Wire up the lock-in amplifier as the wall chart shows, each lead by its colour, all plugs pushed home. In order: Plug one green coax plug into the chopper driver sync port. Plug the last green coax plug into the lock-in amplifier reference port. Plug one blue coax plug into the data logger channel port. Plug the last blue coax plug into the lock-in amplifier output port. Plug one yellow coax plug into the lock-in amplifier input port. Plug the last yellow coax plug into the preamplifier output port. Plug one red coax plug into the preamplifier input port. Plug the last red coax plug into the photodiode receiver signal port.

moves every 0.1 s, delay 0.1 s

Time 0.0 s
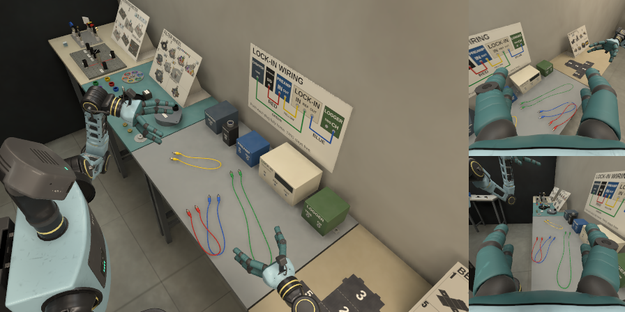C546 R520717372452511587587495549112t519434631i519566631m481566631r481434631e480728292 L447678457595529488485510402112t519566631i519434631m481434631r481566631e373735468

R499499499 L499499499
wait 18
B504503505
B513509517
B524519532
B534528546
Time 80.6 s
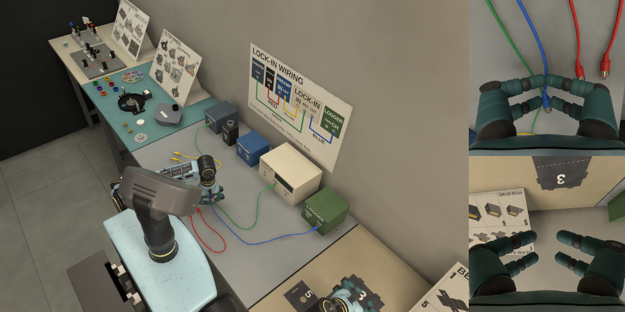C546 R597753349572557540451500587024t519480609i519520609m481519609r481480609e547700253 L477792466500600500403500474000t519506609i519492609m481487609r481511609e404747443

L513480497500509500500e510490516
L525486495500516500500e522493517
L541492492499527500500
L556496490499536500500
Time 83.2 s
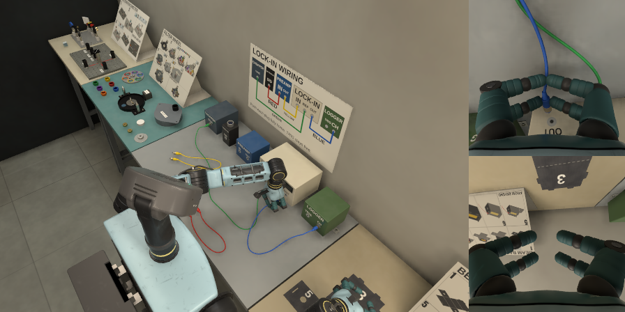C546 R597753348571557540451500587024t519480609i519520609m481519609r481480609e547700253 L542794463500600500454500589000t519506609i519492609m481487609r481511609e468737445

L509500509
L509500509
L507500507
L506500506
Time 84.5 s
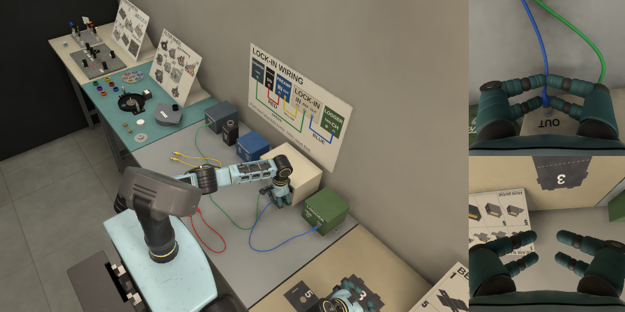C546 R597753348572557540451500587024t519480609i519520609m481519609r481480609e547700253 L547794467500600500454500589000t519506609i519492609m481487609r481511609e475731441

L500499501t500493494i500511491m500511492r500490492
L502500502t500489490i500516485m500516487r500485487
L504499504i500517485m500516487r500484487
L505499505i500516486
L506499506
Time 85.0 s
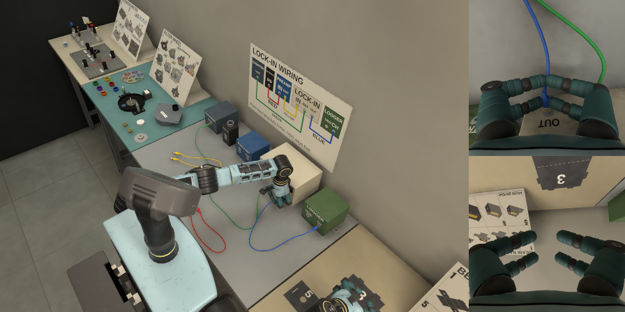C546 R596753348572557540451500587024t519480609i519520609m481519609r481480609e547700253 L548794467500600500453500589000t519505608i519494608m481488608r481509607e477730440

L506500505r500486488
hold
L504500503t500491493i500513489m500513490r500488491
Lt500492494i500511491m500512492r500490493
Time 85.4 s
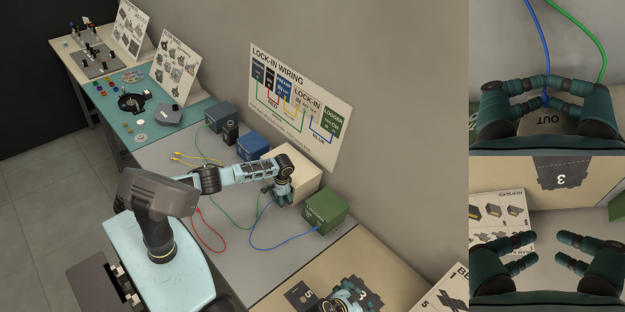C546 R597753348572557540451500587024t519480609i519520609m481519609r481480609e547700254 L549794468500600500453500589000t519505608i519494608m481488608r481509607e480727439

Li500512490m500512491r500490492
Lm500513491r500489492
Lt500491493i500513489m500514490r500488491
Li500514488r500488490
Lm500515489r500487490
L501499501t500490492i500515487m500515488r500487489
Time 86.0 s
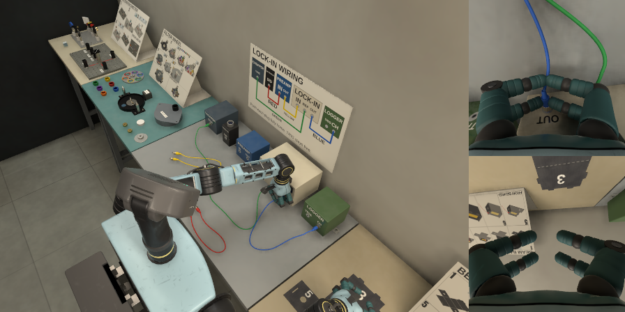C546 R596752348572557540451500587024t519480609i519520609m481519609r481480609e547700254 L549794468501600500454500589000t519505608i519493608m481487608r481509607e480727439

L499499501r500486489
L498500500i500515486r500486488
L497500499t500491493i500513489m500513490r500489491
Lt500493495i500510492m500510493r500491494
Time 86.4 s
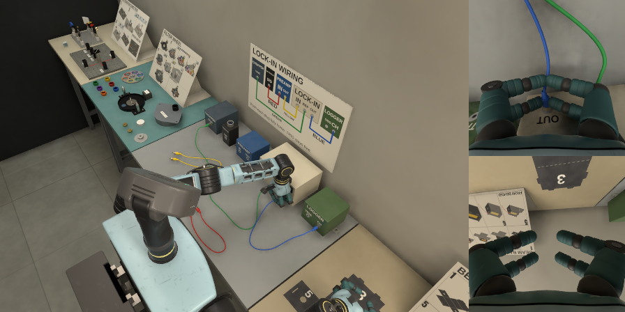C546 R597753348572557540451500587024t519480609i519520609m481519609r481480609e547700254 L549794468501600500454500589000t519505608i519494608m481487608r481509607e478729440

Lt500494496i500509493m500510494r500492495
Lt500493495i500510492m500510493r500491494
Lm500511493r500491493
Lt500492494i500511491m500512492r500490492
Li500512490m500512491r500489492
hold
Lt500497496i500506493m500508494r500494494
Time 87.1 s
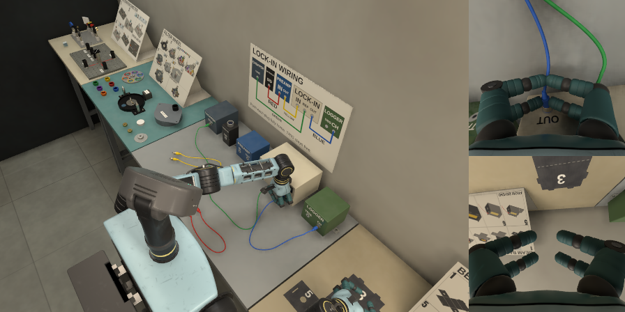C546 R597753348571557540451500587024t519480609i519520609m481519609r481480609e547700253 L549794468500600500453500589000t519505608i519493609m481487608r481510608e478729440

Lt500507499i500496498m500500498r500503499
Lt500512500i500488500m500494501r500509501
Lt500512501i500486501m500493501r500510501
Lt500509502i500489502m500493502r500509502
Lt500504501i500495501m500496501r500504501
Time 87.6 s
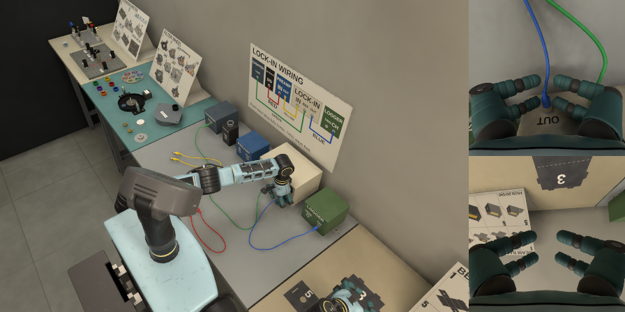C546 R597753348571557540451500587024t519480609i519520609m481519609r481480609e547700253 L549794468500600500454500589020t519518609i519481609m481481609r481519609e478729440

L498499500m500499500
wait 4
L498498500
L497495499
L496490498
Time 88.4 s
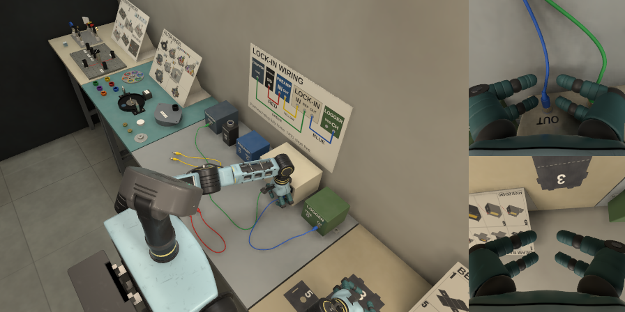C546 R597753348571557540451500587024t519480609i519520609m481519609r481480609e547700253 L549794468500600500454500589023t519519609i519480609m481480609r481520609e478729440

L493479497500500499500
L490470497501499498500
L483468501503495493500
L474472507507489487500
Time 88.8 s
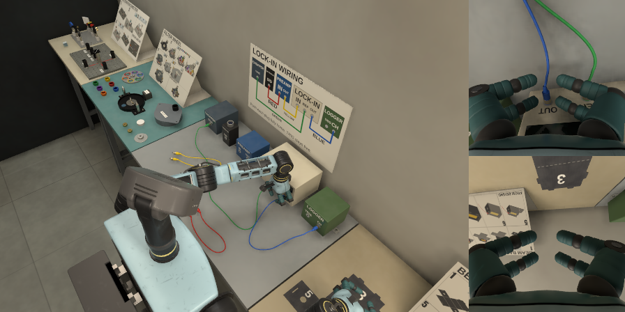C546 R597753348571557540451500587024t519480609i519520609m481519609r481480609e547700253 L547787468502600501452500588023t519519609i519480609m481480609r481520609e472731445

L460480517510479480500
L447485526513471473500
L437487534515465467500
L432487538517463463500
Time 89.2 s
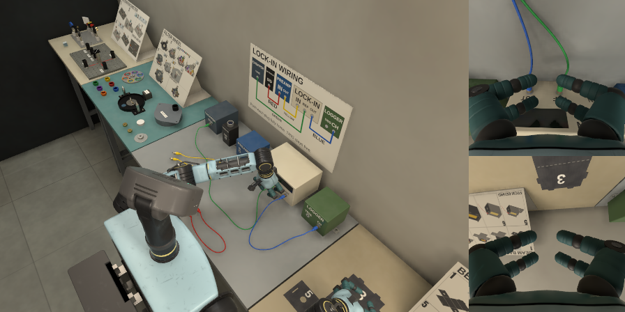C546 R597753349571557540451500587024t519480609i519520609m481519609r481480609e547700253 L534782475524595518431504573023t519519609i519480609m481480609r481520609e446741453

L431486540518462461500
L431485540518463461500
L432485540517465464500
L432486540514466468500
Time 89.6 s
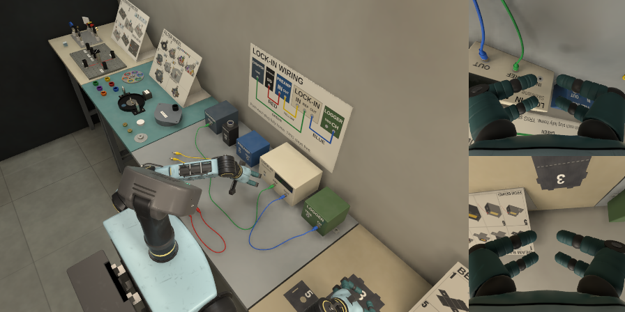C546 R597753349571557540451500587024t519480609i519520609m481519609r481480609e547700253 L513778488544574550413524542023t519519609i519480609m481480609r481520609e413742452

L431489541509467473500
L430492541503467478500e450484483
L429496542495466484500
L427499542487465489500
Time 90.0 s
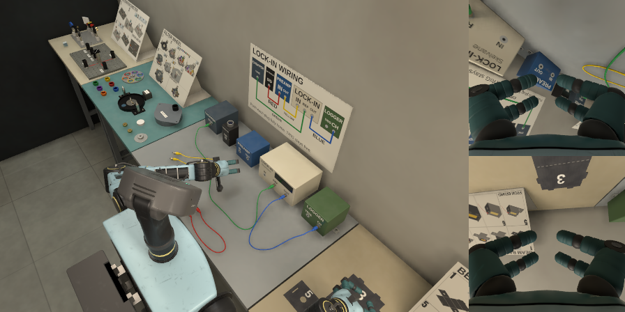C546 R597753349571557540451500587024t519480609i519520609m481519609r481480609e547700253 L492775501541560569412545513023t519519609i519480609m481480609r481520609e395736447

L425502542478464494500
L424505542471463497500
L424508542464462499500
L425510542460461499500
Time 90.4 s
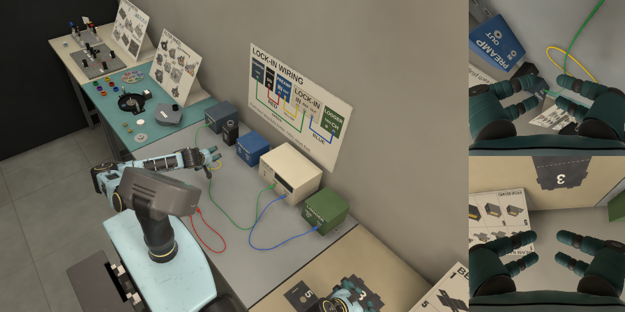C546 R597753349572557540451500587024t519480609i519520609m481519609r481480609e547700253 L469776513519576562418547467023t519519609i519480609m481480609r481520609e390732445

L425510541457460499500
L427509540456460498500
L432507538459462498500
L439506533464466498500
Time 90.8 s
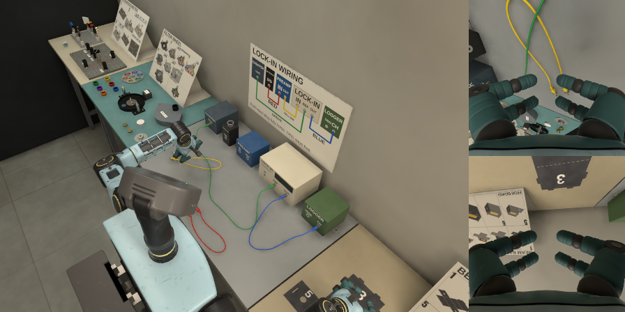C546 R597753349572557540451500587024t519480609i519520609m481519609r481480609e547700253 L446781525502596526442523421023t519519609i519480609m481480609r481520609e396728452

L454504524473474499500
L470503513481483500500
L485501505489490501500
L493500501494495501500
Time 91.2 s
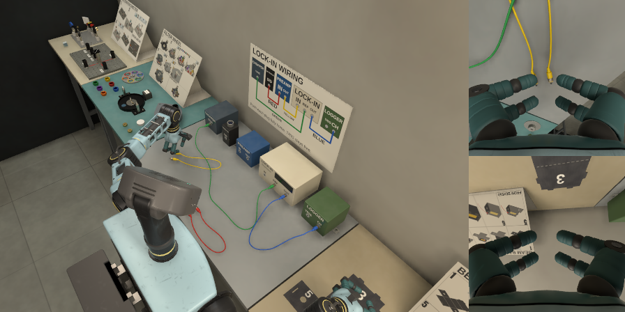C546 R596753349572557540451500587024t519480609i519520609m481519609r481480609e547700253 L434782531500600502462502407023t519519609i519480609m481480609r481520609e406726458

hold
hold
hold
hold
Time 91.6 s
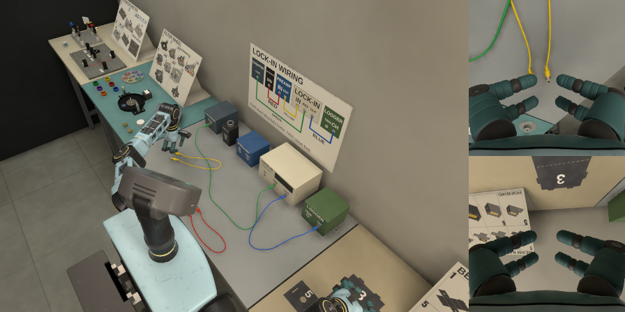C546 R596753349572557540451500587024t519480609i519520609m481519609r481480609e547700253 L434782531500600499464499407023t519519609i519480609m481480609r481520609e408726459

L500503498
L502508497501500500500
L504520496
L505533495
L504543496
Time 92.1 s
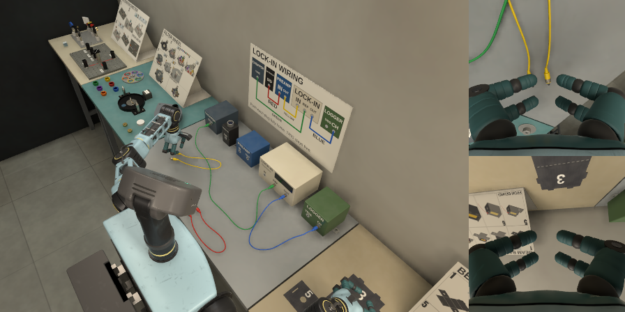C546 R596753349572557540451500587024t519480609i519520609m481519609r481480609e547700253 L435787530499600500464499407023t519519609i519480609m481480609r481520609e409728459

L502546497
L501541498
L500532498
L500522499
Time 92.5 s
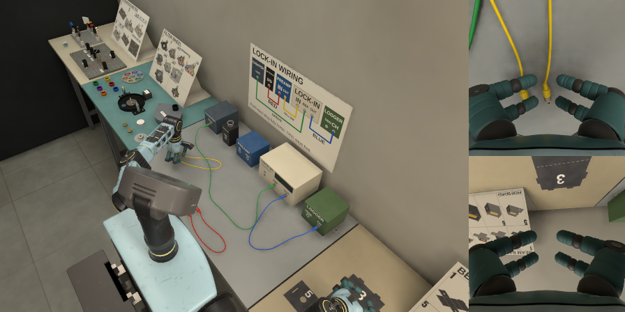C546 R597753349572557540451500587024t519480609i519520609m481519609r481480609e547700253 L435800530500600499464499407023t519519609i519480609m481480609r481520609e413733458

L500514499
L499507499501500500500
hold
hold
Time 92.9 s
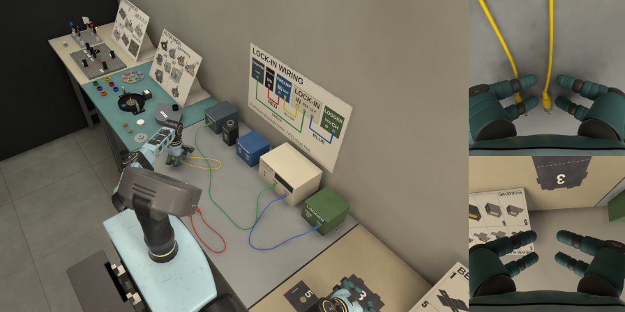C546 R597753348572557540451500587024t519480609i519520609m481519609r481480609e547700253 L435803530500600500464500407023t519519609i519480609m481480609r481520609e414733458

L500503499
Lt500501501i500500501r500500501
hold
Lt500496501i500505501m500505501r500495501
Li500505500m500505500
Lt500495500i500505500m500505500
Lt500495500i500505500m500505500r500495500
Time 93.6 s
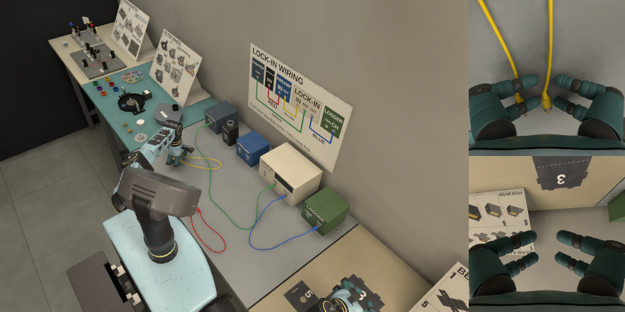C546 R597753348572557540451500587024t519480609i519520609m481519609r481480609e547700253 L435803530500600500464500407015t519515609i519484609m481484609r481516609e414733458

Lt500496500i500505500m500505500r500495500
Lt500496501
Lt500496501i500504501m500499501r500501501
Lt500496501i500504501
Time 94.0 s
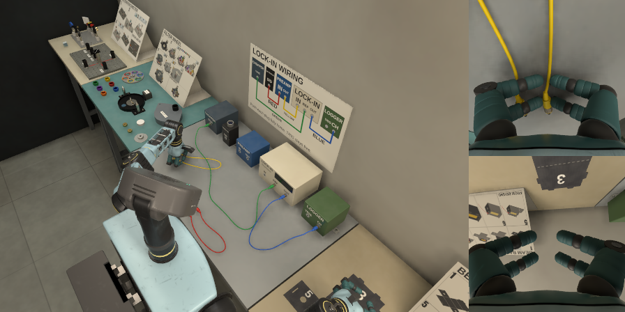C546 R597753348572557540451500587024t519480609i519520609m481519609r481480609e547700253 L435803530500600501464500407005t519510609i519489609m481487609r481512609e414733458

L499503499t500495500i500505500m500499500
Lt500495500i500505500
Lt500495500i500505500
Lt500499499i500502499m500502499r500498499
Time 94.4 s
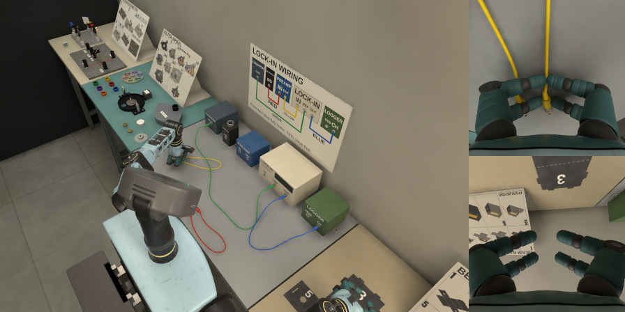C546 R597753348572557540451500587024t519480609i519520609m481519609r481480609e547700253 L435803530500600501464500407000t519506609i519492609m481486609r481513609e414733458

Lt500498498i500504497m500505498r500495498
Li500505496m500506497r500495497
Lt500497498i500505497
L499501499
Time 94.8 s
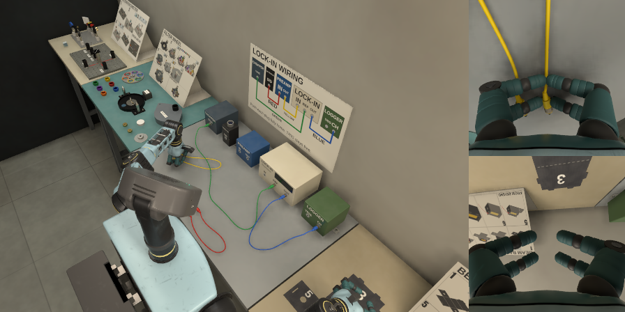C546 R597753348571557540451500587024t519480609i519520609m481519609r481480609e547700253 L435803530500600500464500407000t519506609i519492609m481487608r481512608e414734458

L499499499m500504498
L499493499
L499486499
L499479499
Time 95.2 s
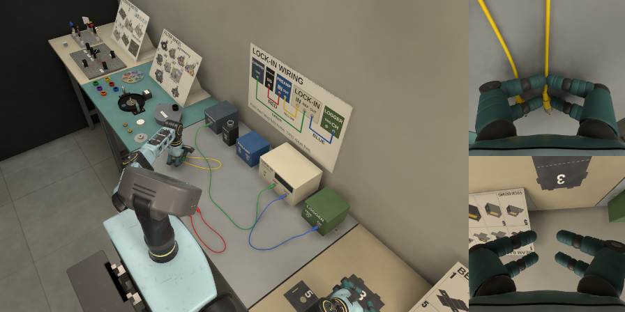C546 R597753349572557540451500587024t519480609i519520609m481519609r481480609e547700253 L435803530500600500464500407000t519506609i519492609m481487609r481512608e413733458

L499477499
L499481498
L500487498
L500492499
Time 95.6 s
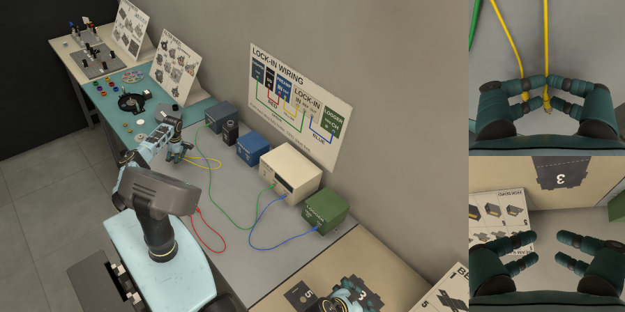C546 R596753349572557540451500587024t519480609i519520609m481519609r481480609e547700253 L435797530500600500464500407000t519506609i519492609m481487609r481512608e411732458

hold
hold
hold
hold
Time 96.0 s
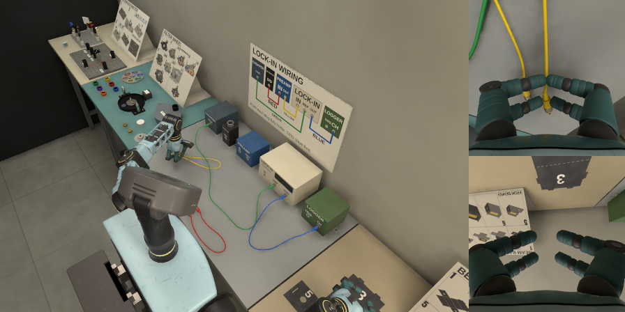C546 R597753349572557540451500587024t519480609i519520609m481519609r481480609e547700253 L435795530500600500464500407000t519506609i519492609m481487609r481512608e411731458

hold
hold
L500499498
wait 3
L500496499
L500491499
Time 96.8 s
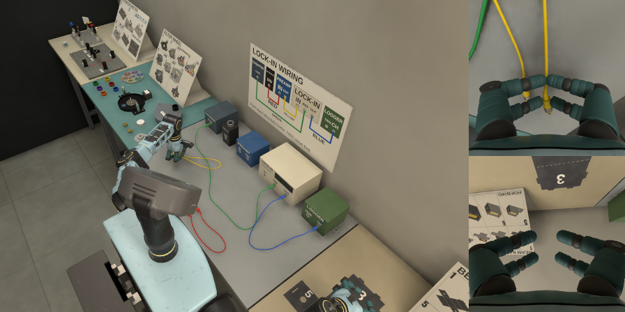C546 R597753349572557540451500587024t519480609i519520609m481519609r481480609e547700253 L435795530500600500464500407000t519506609i519492609m481487609r481512608e410731458

L501483498500501500500
L503477497500503500500
L511479491500509500500
L523485485500518500500
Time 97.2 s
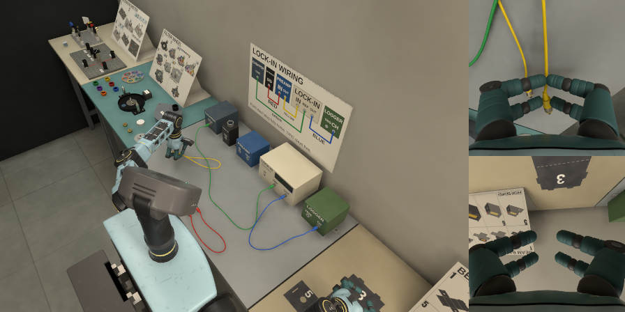C546 R596753349572557540451500587024t519480609i519520609m481519609r481480609e547700253 L436790529500600500461500408000t519506609i519492609m481487609r481512608e409730458

L538492475500530499500
L551496468500539499500
L559498463500546499500
L563499460500550500500
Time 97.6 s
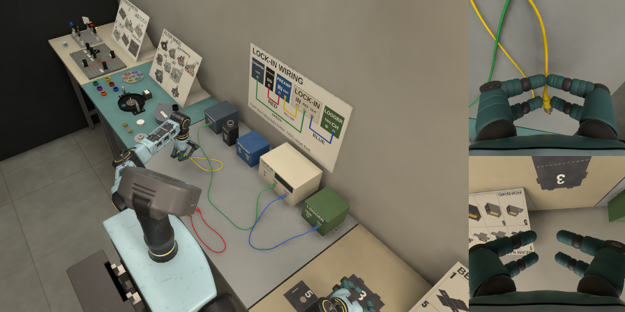C546 R597753349572557540451500587024t519480609i519520609m481519609r481480609e547700253 L450788522500600501432501427000t519506609i519492609m481487609r481512608e408731457

L564500460500552500500
L564499461500552500500
L564500462500552499500
L564499463500552499500
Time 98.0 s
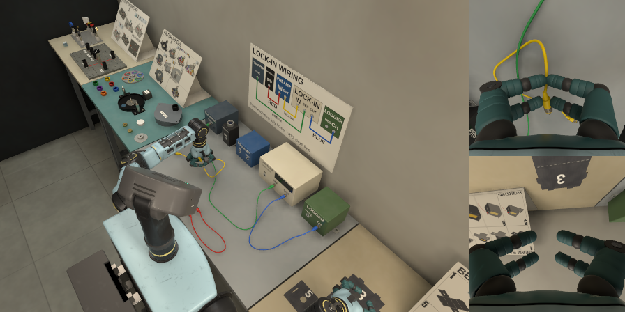C546 R597753349572557540451500587024t519480609i519520609m481519609r481480609e547700253 L470788510500600501403500474000t519506609i519492609m481487609r481512608e414734457

L564499465500552499500
L564499466501552500500
L564499467501552500500
L564499468501552500500
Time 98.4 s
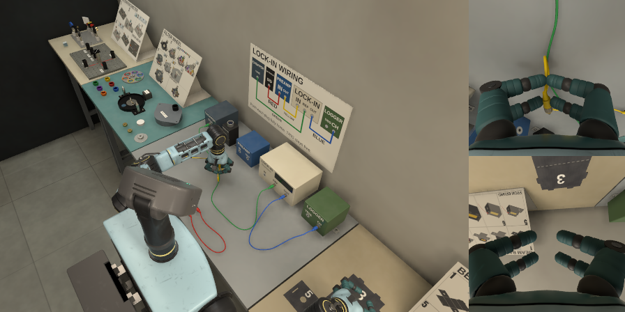C546 R597753349572557540451500587024t519480609i519520609m481519609r481480609e547700253 L490788500500600501404500529000t519506609i519492609m481487609r481512608e425737458

L564499470501552499500
L563499472501551499500
L558501476501546499500
L552504482501538500500
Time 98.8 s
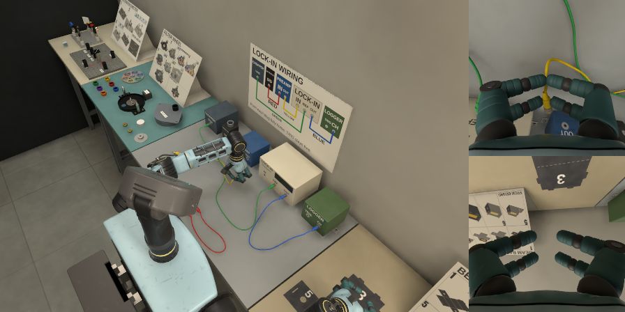C546 R597753349572557540451500587024t519480609i519520609m481519609r481480609e547700253 L510789492501600501433500574000t519506609i519492609m481487609r481512608e440737457

L541510491501527500500
L530515499501516499500
L519515503501508499500
L511513504
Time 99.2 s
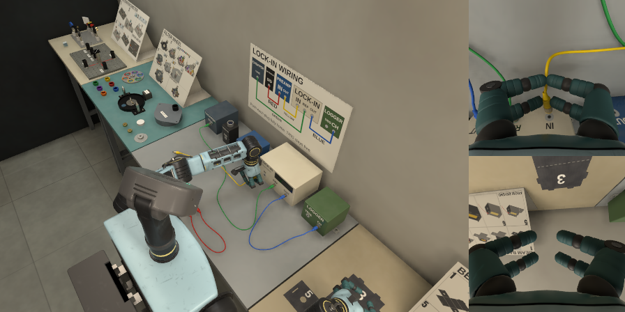C546 R597753349572557540451500587024t519480609i519520609m481519609r481480609e547700253 L521792490501600501453500588000t519506609i519492609m481487609r481512608e452735455

hold
hold
hold
hold
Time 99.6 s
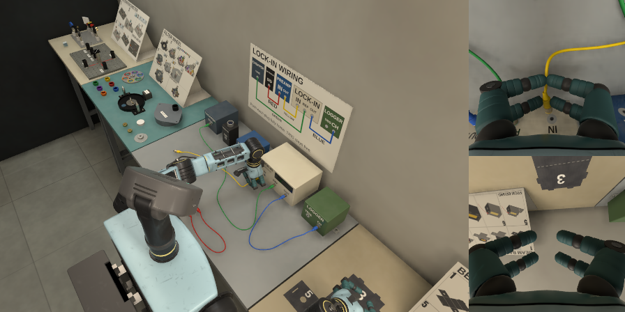C546 R597753349572557540451500587024t519480609i519520609m481519609r481480609e547700253 L523794491502600501453500588000t519506609i519492609m481487609r481512608e454735454

hold
hold
hold
hold
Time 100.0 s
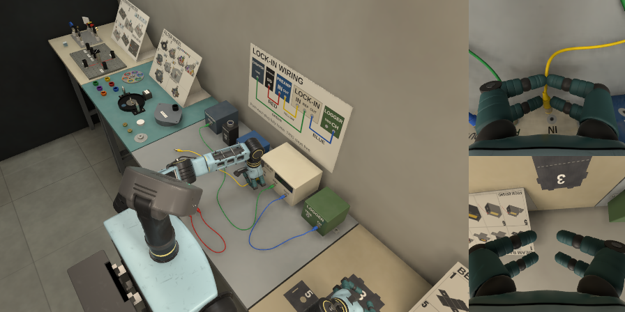C546 R597753349572557540451500587024t519480609i519520609m481519609r481480609e547700253 L523794491502600501453500588000t519506609i519492609m481487609r481512608e454735454

L498500500
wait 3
L499499500
hold
L501499501
L503500503
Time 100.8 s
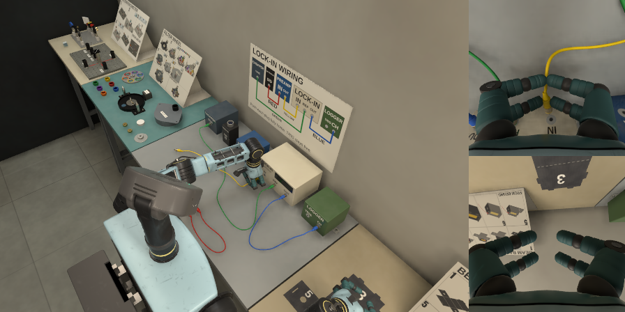C546 R597753349572557540451500587024t519480609i519520609m481519609r481480609e547700253 L523795492502600501453500588000t519506609i519492609m481487609r481512608e454735454

L505500505
L506500505
L505500505
L505500504
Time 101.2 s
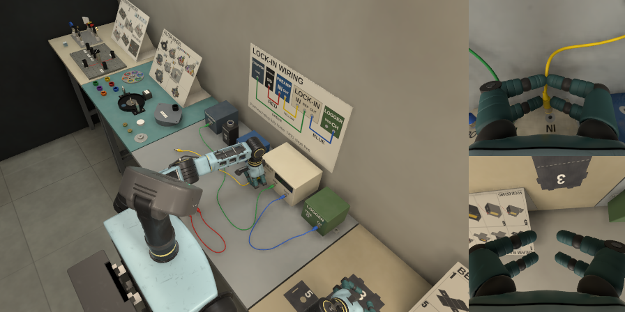C546 R597753349572557540451500587024t519480609i519520609m481519609r481480609e547700253 L525795493502600501453500588000t519506609i519492609m481487609r481512608e458734453

L504499504
L504499504
L504499503
hold
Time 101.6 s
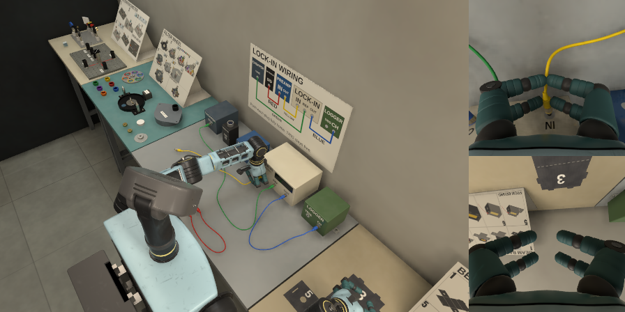C546 R597753349572557540451500587024t519480609i519520609m481519609r481480609e547700253 L526795494502600501453500588000t519506609i519492609m481487609r481512608e461732452

hold
hold
hold
hold
L501499501t500495496i500508495m500508495r500492496
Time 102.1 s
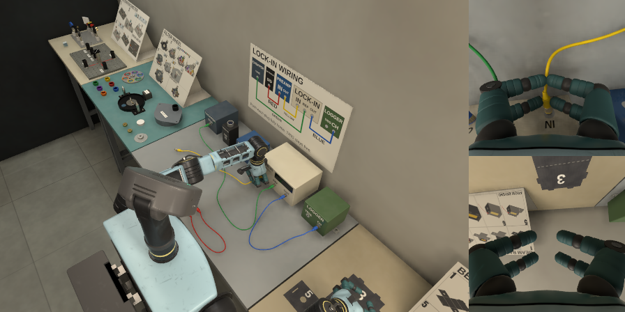C546 R597753348572557540451500587024t519480609i519520609m481519609r481480609e547700253 L526795495502600501453500588000t519506609i519493609m481487609r481512608e461732452

Lt500491493i500513490m500514490r500487491
L503499502t500489490i500516486m500517486r500484487
L505499503
L507499505
